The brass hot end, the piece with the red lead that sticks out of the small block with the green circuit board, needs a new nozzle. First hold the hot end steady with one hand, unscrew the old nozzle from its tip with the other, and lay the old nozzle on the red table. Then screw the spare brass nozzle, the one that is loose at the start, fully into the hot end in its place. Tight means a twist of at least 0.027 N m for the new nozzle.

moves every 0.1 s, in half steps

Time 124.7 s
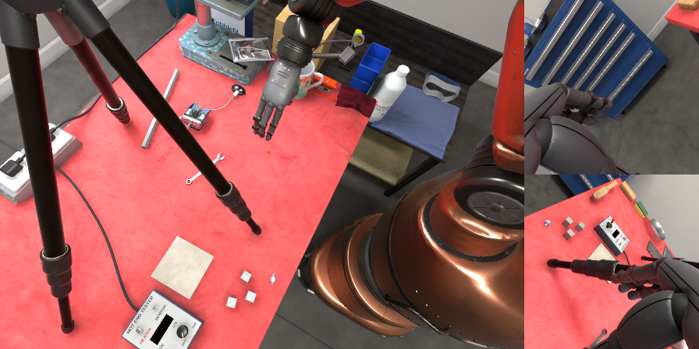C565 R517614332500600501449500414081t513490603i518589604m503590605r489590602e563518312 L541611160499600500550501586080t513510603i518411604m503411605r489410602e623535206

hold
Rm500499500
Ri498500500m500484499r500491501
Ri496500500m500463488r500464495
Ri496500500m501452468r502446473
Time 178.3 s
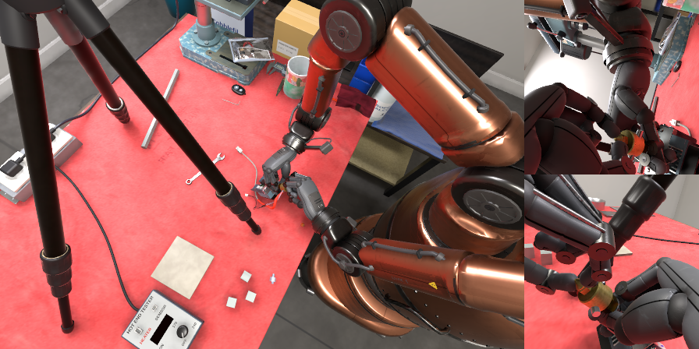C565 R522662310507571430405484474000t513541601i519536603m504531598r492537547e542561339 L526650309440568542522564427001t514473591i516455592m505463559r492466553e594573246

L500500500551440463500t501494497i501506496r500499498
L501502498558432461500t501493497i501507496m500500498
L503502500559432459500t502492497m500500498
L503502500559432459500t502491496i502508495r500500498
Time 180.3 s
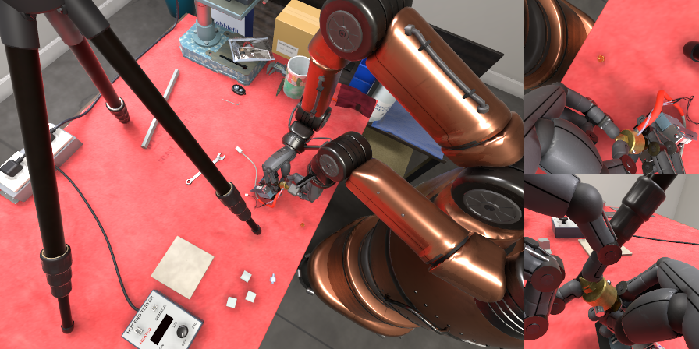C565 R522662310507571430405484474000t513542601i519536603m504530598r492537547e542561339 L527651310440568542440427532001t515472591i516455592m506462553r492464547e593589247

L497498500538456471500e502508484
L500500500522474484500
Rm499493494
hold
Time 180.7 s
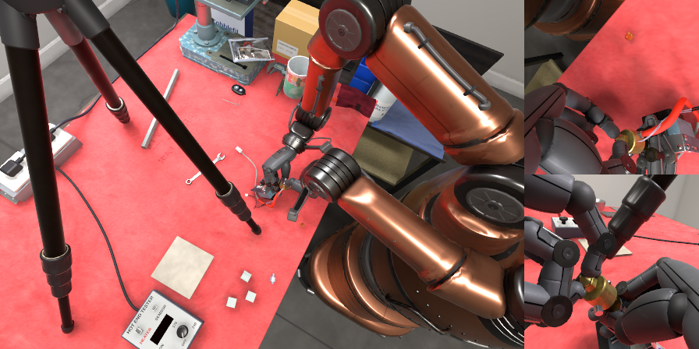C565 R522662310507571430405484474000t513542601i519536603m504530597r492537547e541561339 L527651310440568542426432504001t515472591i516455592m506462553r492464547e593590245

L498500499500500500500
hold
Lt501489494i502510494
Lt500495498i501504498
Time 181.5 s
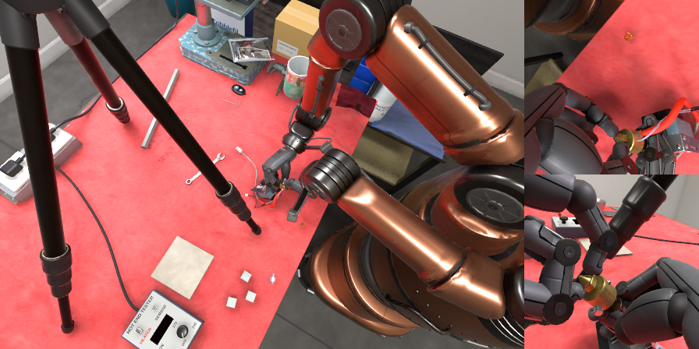C565 R522662310507571430405484474000t513542601i519536603m504530597r492537547e541561339 L527651309440568542426432504003t515474591i515453592m506462553r492464547e593590245

Lt500501500i499493500m500500505r500502505
L502500501t500499500i500496500m500500505r500502505
Lt500498500i500499500m500500505r500501505
Lm500501504e500508500
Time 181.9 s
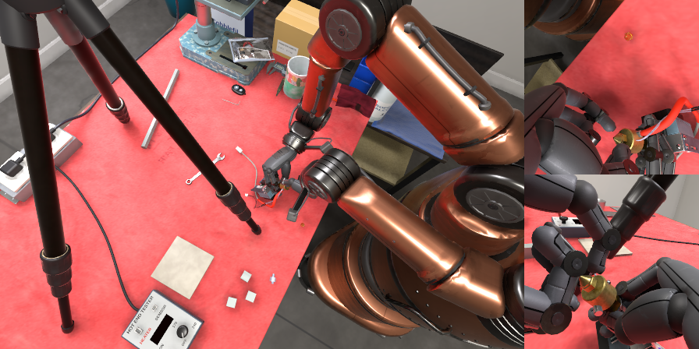C565 R522662310507571430405484474000t513542601i519536603m504530597r492537547e541561339 L527651310440568542426432504008t515476591i515446592m506463559r492466553e593590245

Lm500501503e501522498
Lm500500502r500500501e501530498
Lr500500501e503530500
L500498500494508505500e502522504
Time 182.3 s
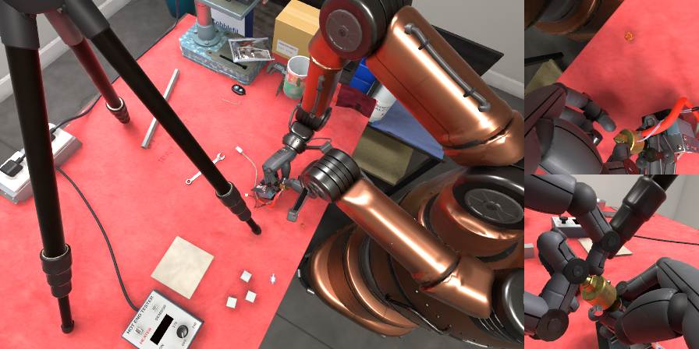C565 R522662310507571430405484474000t513542601i519536603m504530597r492537547e541561339 L527651310440568542426433504007t515475591i515446592m506463562r492466555e593596245

L500498500481522513500
L502502501465538524500
L501500498452554535500
L502500497445564539500
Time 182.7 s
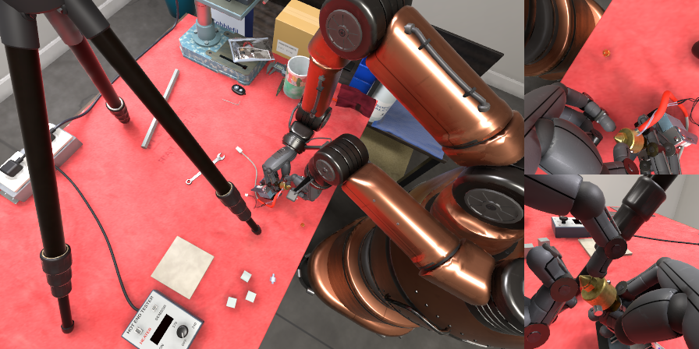C565 R522662310507571430405484474000t513542601i519536603m504530597r492537547e542561339 L527651309440568542445427539007t515475591i515446592m506463562r492466555e593593248

L501500498441568541500e500478510
L500502497442568542500
L500502497442566542500
Re499502502 L499500494442566542500e500482497
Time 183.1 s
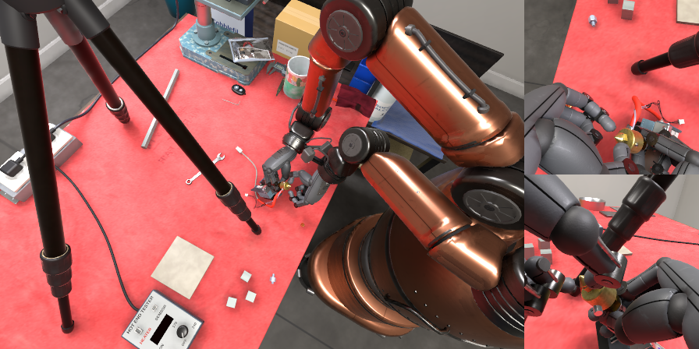C565 R522662310507571430405484474000t513542601i519536603m504530597r492537547e542561339 L527651309440568542499447585007t515475591i515446592m506463562r492466555e593588249

L500500500500500500500e500500500
hold
hold
Ri490478484
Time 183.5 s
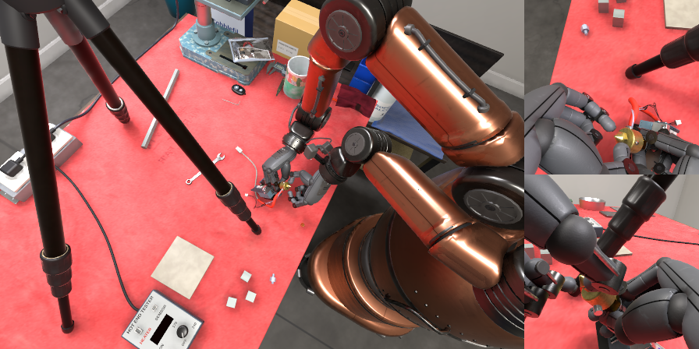C565 R522662310507571430405484474000t513542601i519536603m504530597r492537547e542561339 L527652309440568542500447585007t515475591i515446592m506463562r492466555e593588249

hold
L500498500
hold
hold
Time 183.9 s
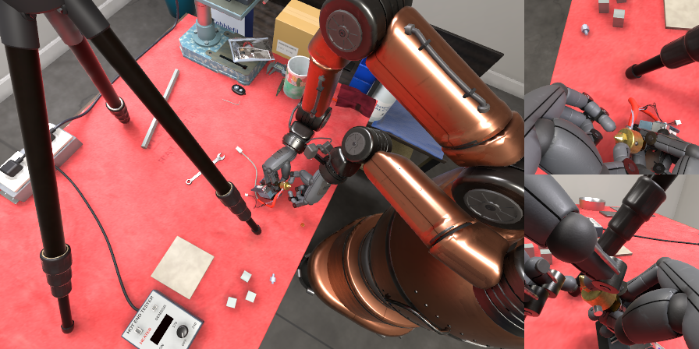C565 R522662310507571430405484474000t513542601i519536603m504530597r492537547e542561339 L527651309440568542499447585007t515475591i515446592m506463562r492466555e593588249

Rt512527482
hold
hold
R498500499500502500500 L500500497500502500500
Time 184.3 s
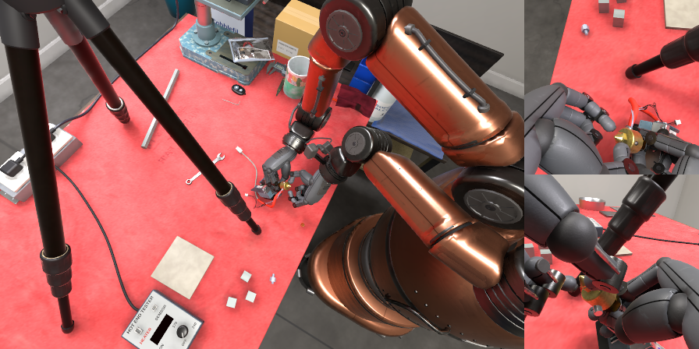C565 R522662310507571430405484474000t513542601i519536603m504530597r492537547e542561339 L527651309440568542499447585007t515475591i515446592m506463562r492466555e593588249

R500500497500506500500t512527481 L498500496500506500500
R499500494500508500500 L496500492500508500500
R495500494500512500500 L495498489500510500500
R496498492500512500500 L494498491500512500500
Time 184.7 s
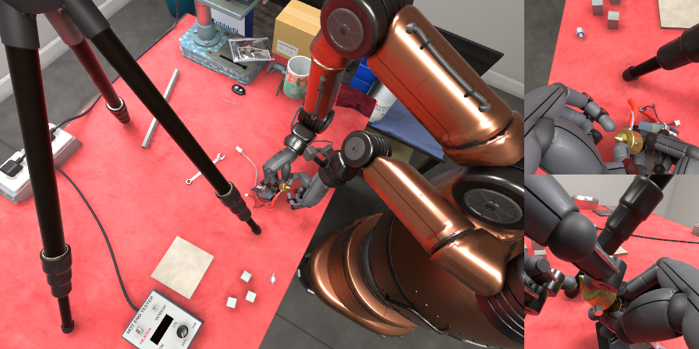C565 R521662309502572430403484480000t513542601i519536603m504530597r492537547e542561339 L526651308443568546504447584007t515475591i515446592m506463562r492466555e593588246

R496498492500512500500 L493500490500512500500
R495500494498510499500 L494500491500510500500
R498500496499506502500 L496500495500508500500
R500500497t513527480i490477483m500496498
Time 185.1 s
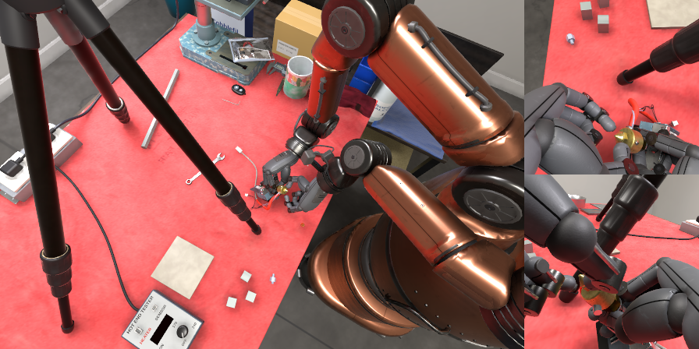C565 R520662308497572430402483487000t513542601i519536603m504530597r492537547e542560339 L525651306446568550511447584007t515475591i515446592m506463562r492466555e593587243

hold
R498498499498500499500
hold
Rt513527481m499495496
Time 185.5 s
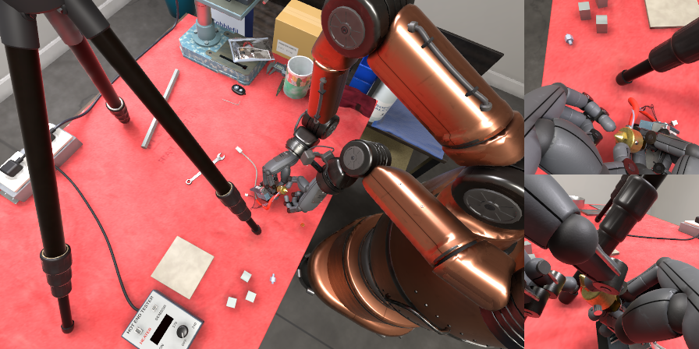C565 R520662308497571430402484487000t513543601i519536603m504531598r492537547e542560339 L525651306446568550511447584007t515475591i515446592m506463562r492466555e593587243

hold
L500498497490514503500
L500498497474532508500
L498498499462548522500
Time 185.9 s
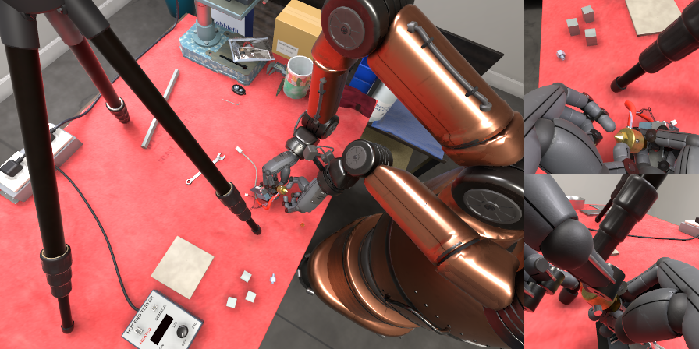C565 R520662308497571430402484487000t513542601i519536603m504531598r492537547e542560339 L525651306451572549527459587007t515475591i515446592m506463562r492466555e593586243

L497498498457562535500
L498498496455570544500e501480478
L499498494455570549500
L500498497455570549500
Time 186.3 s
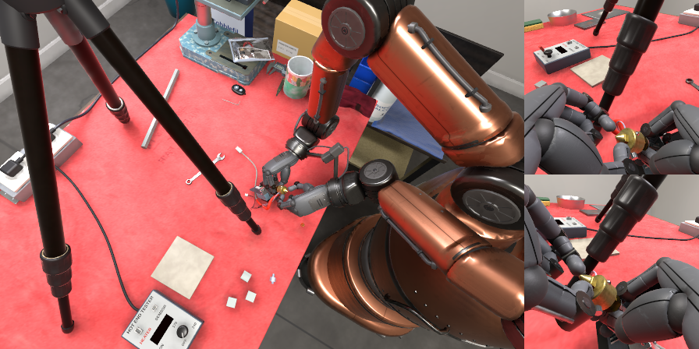C565 R520662308497571430402483487000t513542601i519536603m504531598r492537547e542560339 L524651305452573549575505566007t515475591i515446592m506463562r492466555e593581240

L498498499453570547500
L498498499452570549500
L497496500452570549500
L499496502451570546500
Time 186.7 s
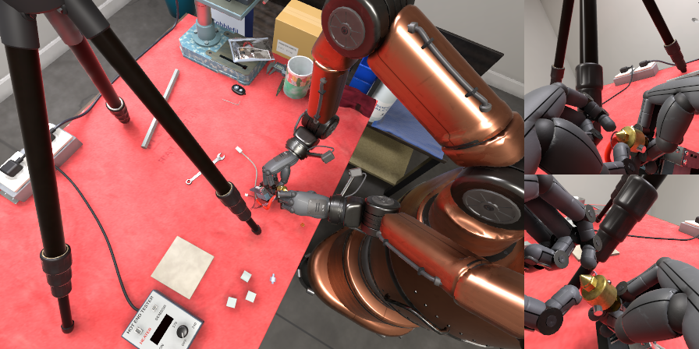C565 R520662308497571430402483487000t513542601i519536603m504531598r492537547e542560339 L524651305451573547586551510007t515475591i515446592m506463562r492466555e593578237

L499496502451570546500
L499496502453570547500
L499496502454570546500
L499498502453572545500
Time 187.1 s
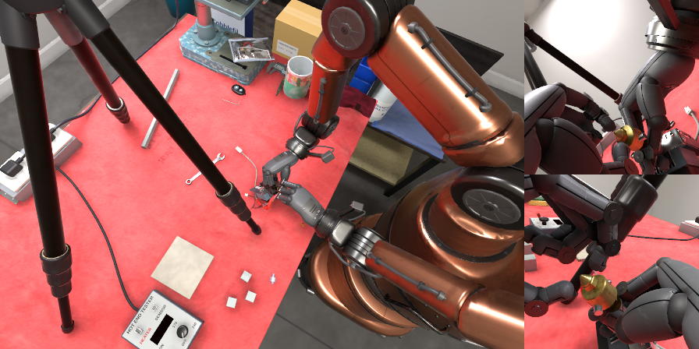C565 R520662308497571430402483487000t513542601i519536603m504531598r492537547e542560339 L524650305450573546559568456007t515475591i515446592m506463562r492466555e594578233

L499498502451572546500
L500500503457562538500
L502500504467550528500
L502498501480532517500
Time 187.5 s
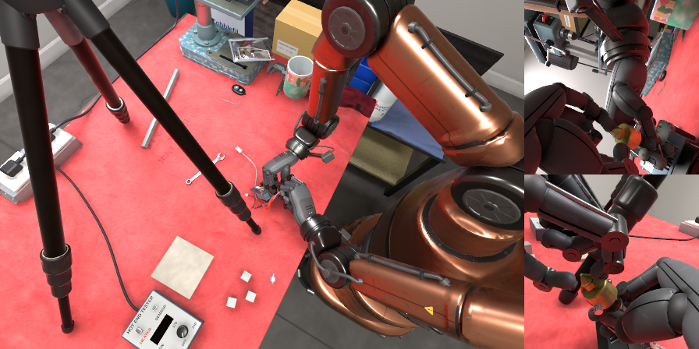C565 R520662308497571430402483487000t513542601i519536603m504530598r492537547e542560339 L523650306450574546510557419007t515475591i515446592m506463562r492466555e593577236

L503498500492512507500
hold
hold
L501496506
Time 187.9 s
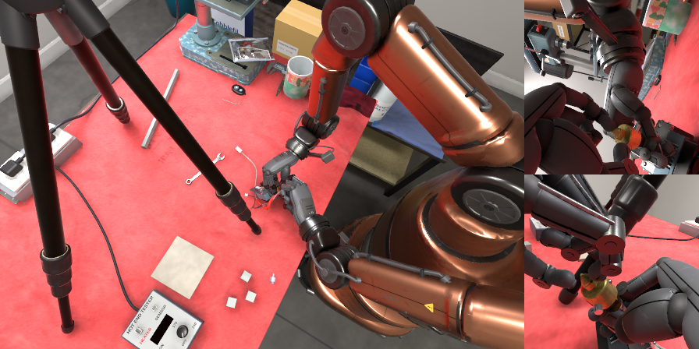C565 R520662308497571430402483487000t513542601i519536603m504530598r492537547e542560339 L523650306450574546504555416007t515475591i515446592m506463562r492466555e593577237

L500494510499498502500
L501494508
hold
Rt514527480
hold
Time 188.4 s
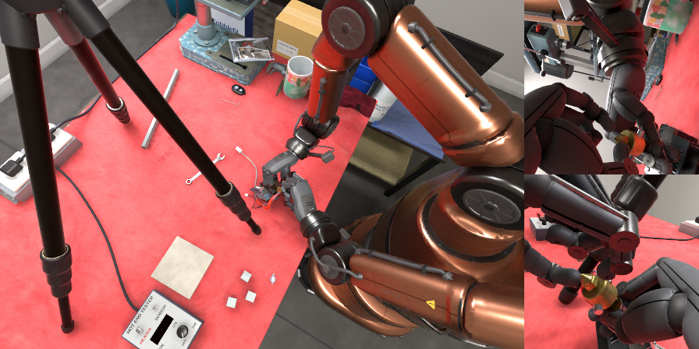C565 R520662308497571430402483487000t513542601i519536603m504530598r492537547e542560339 L524649307449574545505554416007t515475591i515446592m506463562r492466555e594576238

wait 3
L500500497
hold
Ri490478484
hold
hold
Ri490477483 Lt500496500i501505500
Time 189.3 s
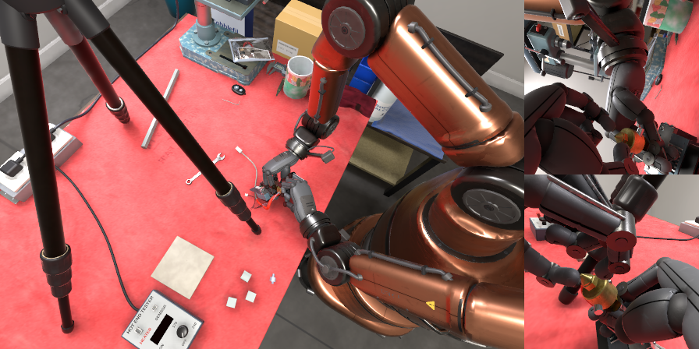C565 R520662308497571430402483487000t513542601i519536603m504530598r492537547e542560339 L523649307449574545505554416007t515475591i515446592m506463562r492466555e594576238

hold
Li501505500
Li500505500
Lt500498499i500505500
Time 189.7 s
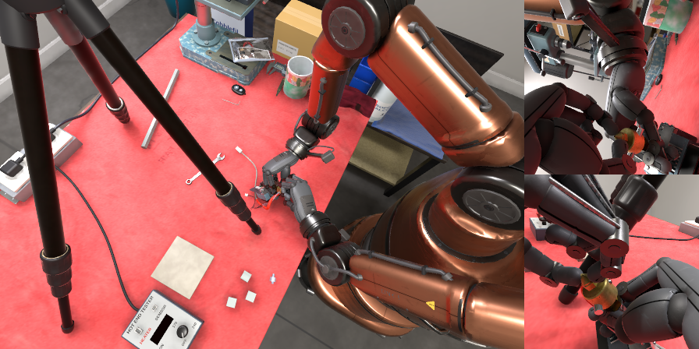C565 R520662308497571430402483487000t513542601i519536603m504530598r492537547e542560339 L523649307449574545505554416001t515471591i516453592m506463562r492466555e594576238

Lt500502500i500505500
Lt500499498i500502498
Lt501497497i501503497m500500499r500500498
L500500500506492495500t500494498i501504497m500500498
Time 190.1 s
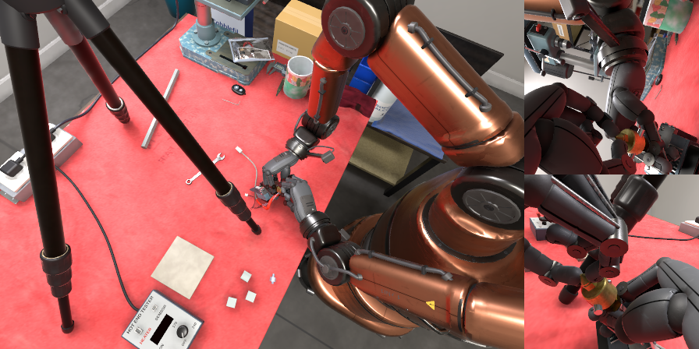C565 R520662308497571430402483487000t513542601i519536603m504530598r492537547e542560339 L523649307449574545505555417001t515472590i516454591m506463562r492466555e594576238

L500500500519476484500i501505498m500500497r500500497
L501500498530456472500t500494498i501506497
L501500498540442465500t501493498i501507497m500500497r500500498e502514470
L500500500547434460500t501493497i501508496r500500498
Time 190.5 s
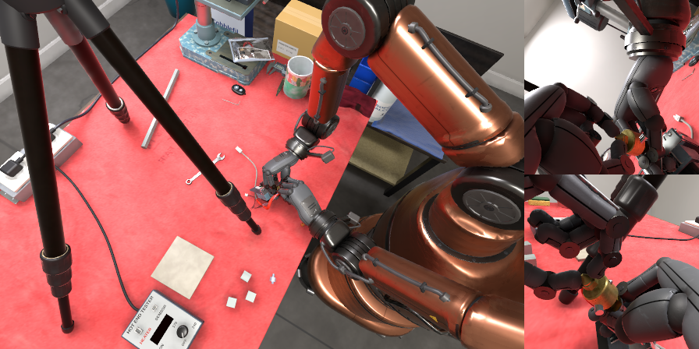C565 R520662308497571430402483487000t513542601i519536603m504530598r492537547e542560339 L523649306449573546539567436000t514471591i516454592m506463559r492466552e594578232

L500502500549430456500t502492496m500500497
L501504498549428454500t502491496i502509495r500499498
L501504498550428452500i502509494m500500498
L500502500549428454500t502490495i502510494m500500498r500499498
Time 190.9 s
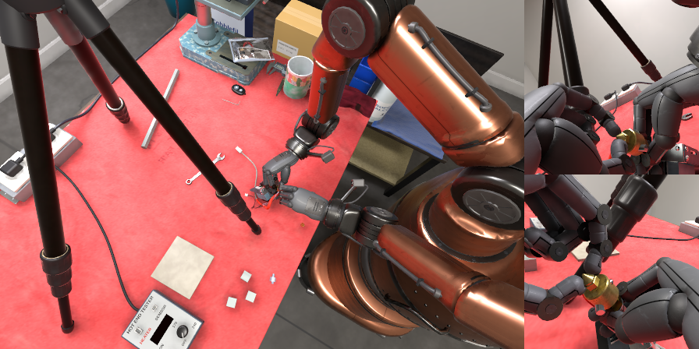C565 R520662308497571430402483487000t513542601i519536603m504530598r492537547e542560339 L524650306451573547584555502000t515471591i517454592m506463556r492465550e594580233

L502502501550428452500
L502502501553428452500t501488494i501511493m500499498r500499498
L502502501550428452500
L500500503547428453500
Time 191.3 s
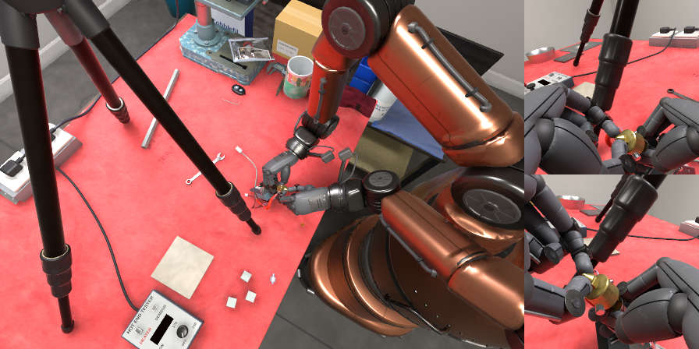C565 R520662308497571430402483487000t513542601i519536603m504530598r492537547e542560339 L524650306452573549578511561001t514472591i516454592m506462554r492464548e593581237

L500500503547426453500
L502500504549426454500
L499500504547426453500e500532524
L499498504546426454500
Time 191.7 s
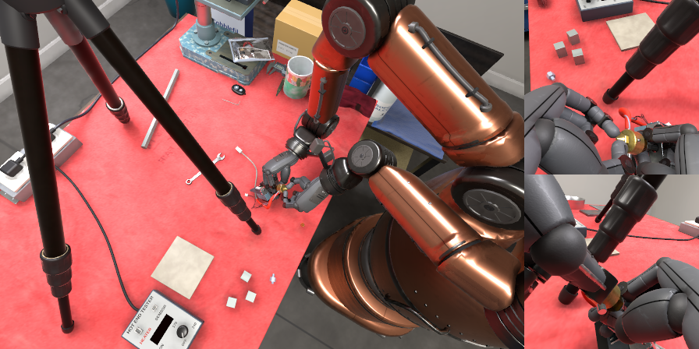C565 R520662308497571430402483487000t513543601i519536603m504530598r492537547e542560339 L525650306452573549538467587001t514472591i516454592m506462553r492464548e593586243

L500500503546424454500t502487493m500500499r500499499e500510537
L498498503546422454500
Ri490478484 L498498503546424454500
L499500502547424455500e502510531
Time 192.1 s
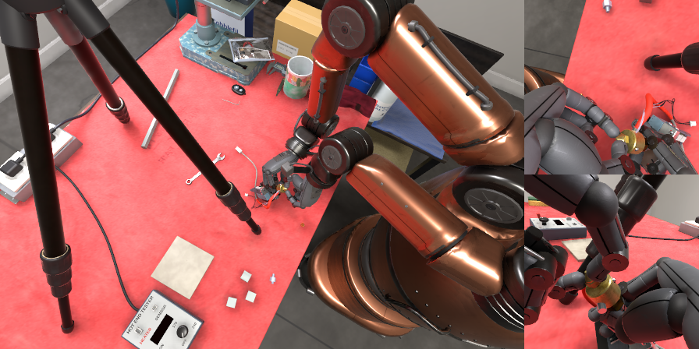C565 R520662308497571430402483487000t513543601i519536603m504530598r492537547e542560339 L525650307450573547472436572001t514472591i516454592m506462553r492463547e593589250

L496498502547424455500
Rt513527481i490477483 L496496502544432460500
L497500500536446467500
L497500500524464478500
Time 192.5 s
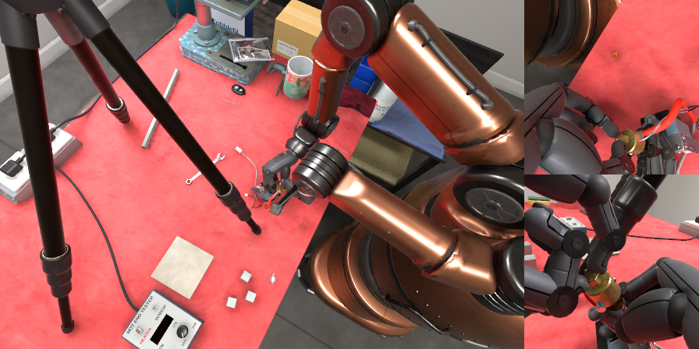C565 R520662308497571430402484487000t513543601i519536603m504530598r492537547e542560339 L525650307450573546426436520001t514472591i516454592m506462553r492463547e593592254

L498500499510482490500
hold
hold
hold
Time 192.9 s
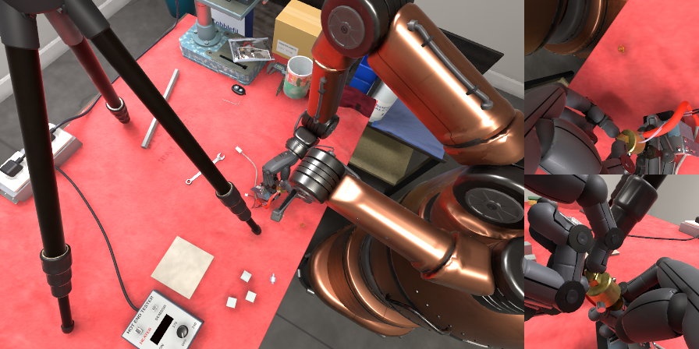C565 R520662308497571430402484487000t513543601i519536603m504530598r492537547e542560339 L525650307450573546423438515001t514472591i516454592m506462553r492463547e593593254

Lt501493496i501506497
Lt500499500i500501500
Lt500502500i500498500
Lt500504500i499496500
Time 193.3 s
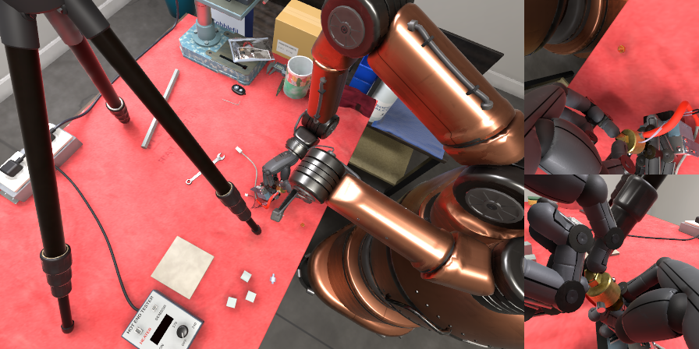C565 R520662308497571430402484487000t513543601i519536603m504530598r492537547e542560339 L525650307450573546423438515001t514472591i516454592m506462553r492463547e593593254

Lt500506500i499492500m500501502r500501502
Lt500503500i499492500m500501505r500502505
Lt501500500i499495500r500502505
Li500499500m500500505r500502505
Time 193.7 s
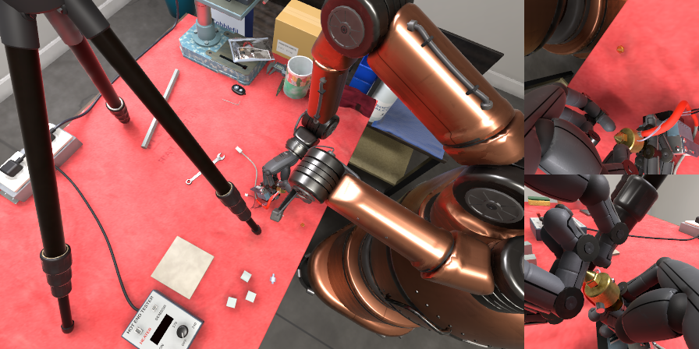C565 R520662308497571430402484487000t513543601i519535603m504530598r492537547e542560339 L525650307449573545423438515009t514476591i515446592m506463556r492465551e594593254

L500500500495508504500m499500505r500501504
L500500500484524515500
L501500498473542527500m500500503r500500502
L502500497461558536500
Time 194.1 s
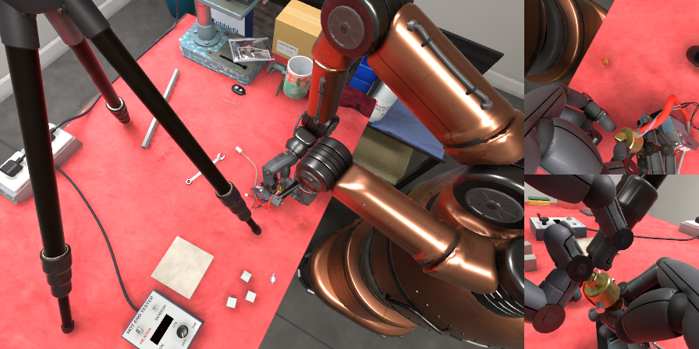C565 R520662308497571430402483487000t513543601i519535603m504530598r492537547e542560339 L525650307449573546439432541007t515475591i515446592m505463561r492466555e593591253

L501502496452570542500m500500501
Rt514527480 L500500497453574545500
L501500496453574545500
L501500496454572546500
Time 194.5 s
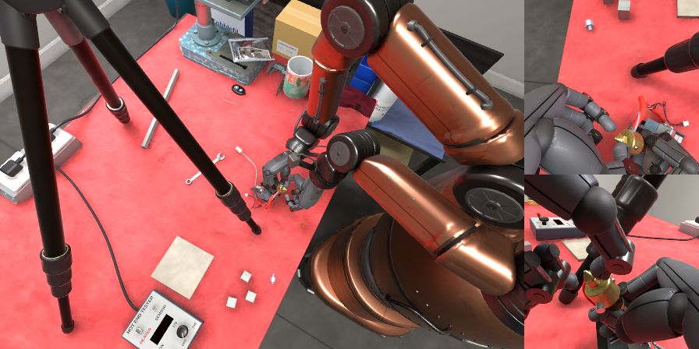C565 R520662308497571430402484487000t513543601i519535603m504530598r492537547e542560339 L525650306450573547498445584007t515475591i515446592m505463562r492466555e593585249

L500500497454574546500
L500500497454574546500e501472478
L498500496454574546500
L497498498453572547500
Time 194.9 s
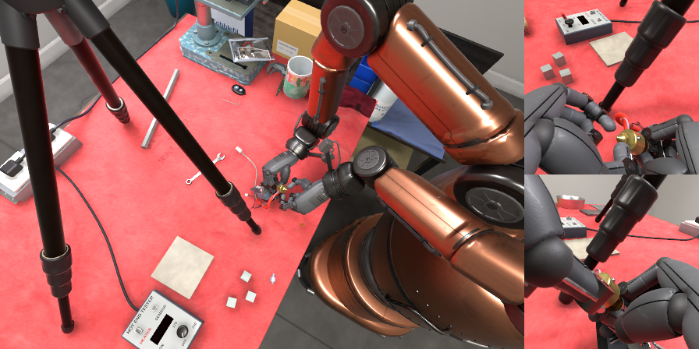C565 R520662308497571430402484487000t513543601i519535603m504530598r492537547e542560339 L524650306452573549559486579007t515475591i515446592m505463562r492466555e593578244

L498498499453570547500e501486488
L500498500452572549500
L497498500452572549500
L496496502453570547500
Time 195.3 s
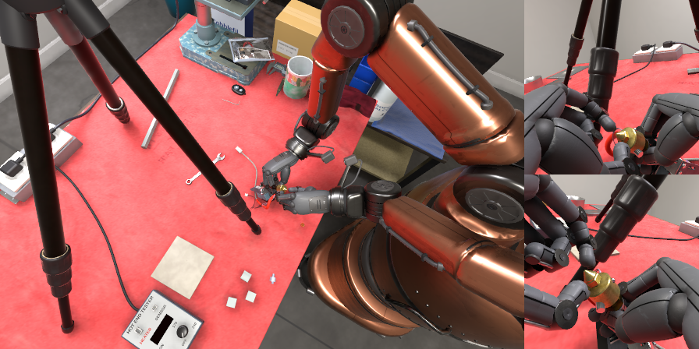C565 R520662308497571430402483487000t513543601i519535603m504530598r492537547e542560339 L524650306451573547587537533007t515475591i515446592m505463562r492466555e593575242

L499496502450570548500
L499496502450570548500
L498496503450572548500
L498498503449574547500
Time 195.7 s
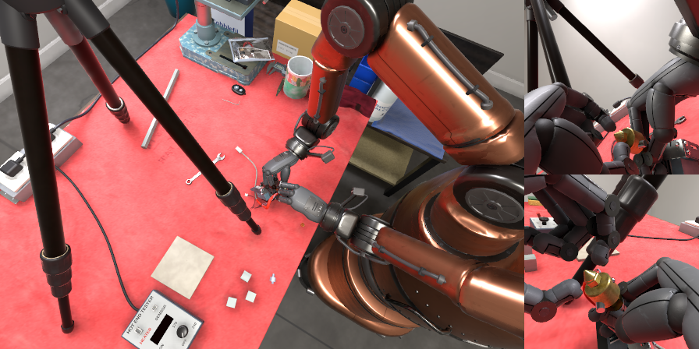C565 R520662308497571430402483487000t513543601i519535603m504530598r492537547e542560339 L523649306449573546568566469007t515475591i515446592m505463562r492466555e593574239

L500498503450574545500
L500496503453572545500
L500498503455566541500
L503500502464554533500
